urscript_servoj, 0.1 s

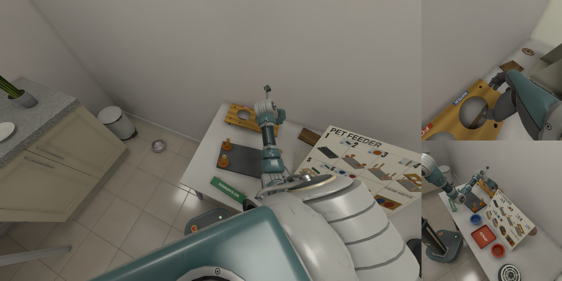R joints 10 19 19 89 -26 -83 101, 482 -531 101, 40 -19 -89, -40 -91 1, 54, tips 15 12 124, 24 81 125, 6 81 125, -10 41 66, -21 39 60. Torso joints 840. Base. Camera 116 -29 725, 47 -17 -86, -35 -94 0
servoj([0.1791, 0.3253, 0.3378, 1.5447, -0.4495, -1.4443, 1.7581])
rq_move(113)
set_thumb([0.015, 0.012, 0.124])
set_index([0.024, 0.081, 0.125])
set_middle([0.006, 0.081, 0.125])
set_ring([-0.010, 0.041, 0.066])
set_little([-0.021, 0.039, 0.060])
set_torso([0.840])
set_base([0.000, 0.000, 0.0000])

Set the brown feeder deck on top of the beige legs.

servoj([0.4052, 0.2816, 0.2684, 1.2963, -0.5696, -1.5702, 1.8453])
